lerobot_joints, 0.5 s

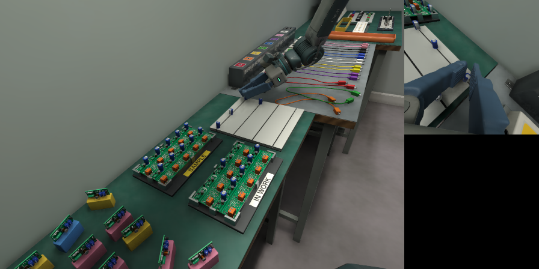R joints 29 76 81 93 53 27, 705 -146 34, 63 56 -53, 67 -74 1, 11. Torso joints 316. Base. Camera 285 518 424, 57 -57 -59, -75 -65 -9
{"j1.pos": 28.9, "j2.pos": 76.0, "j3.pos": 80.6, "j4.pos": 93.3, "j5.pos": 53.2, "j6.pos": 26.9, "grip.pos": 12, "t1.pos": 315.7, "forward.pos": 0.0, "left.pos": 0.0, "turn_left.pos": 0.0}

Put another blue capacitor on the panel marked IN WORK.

{"j1.pos": 26.8, "j2.pos": 68.9, "j3.pos": 91.2, "j4.pos": 97.9, "j5.pos": 52.7, "j6.pos": 22.4, "grip.pos": 0, "t1.pos": 315.8, "forward.pos": 0.0, "left.pos": 0.2, "turn_left.pos": 0.0}
